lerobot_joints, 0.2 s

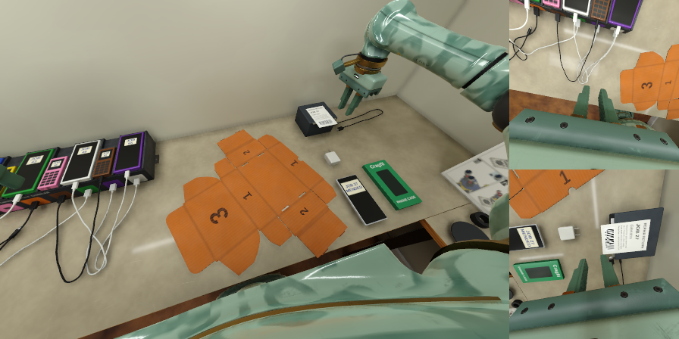R joints 95 62 -78 82 125 -117 -38, 546 -435 924, 0 0 -100, 99 12 0, 25. L joints 141 70 -111 121 149 -119 90, 412 325 1035, 1 -1 -100, 0 -100 1, 18. Torso joints 245. Base. Camera 175 -20 1266, 54 -16 -83, -28 -96 0
{"right_j1.pos": 94.8, "right_j2.pos": 61.8, "right_j3.pos": -77.7, "right_j4.pos": 81.8, "right_j5.pos": 125.3, "right_j6.pos": -117.4, "right_j7.pos": -37.9, "right_grip.pos": 23, "left_j1.pos": 141.2, "left_j2.pos": 69.7, "left_j3.pos": -111.3, "left_j4.pos": 120.5, "left_j5.pos": 149.5, "left_j6.pos": -119.0, "left_j7.pos": 90.1, "left_grip.pos": 16, "t1.pos": 244.5, "forward.pos": 0.0, "left.pos": 0.0, "turn_left.pos": 0.0}

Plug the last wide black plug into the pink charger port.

{"right_j1.pos": 94.8, "right_j2.pos": 61.8, "right_j3.pos": -77.8, "right_j4.pos": 81.9, "right_j5.pos": 125.4, "right_j6.pos": -117.5, "right_j7.pos": -37.6, "right_grip.pos": 22, "left_j1.pos": 141.1, "left_j2.pos": 69.7, "left_j3.pos": -111.3, "left_j4.pos": 120.4, "left_j5.pos": 149.4, "left_j6.pos": -119.0, "left_j7.pos": 89.9, "left_grip.pos": 16, "t1.pos": 244.5, "forward.pos": 1.5, "left.pos": -45.1, "turn_left.pos": 0.2}
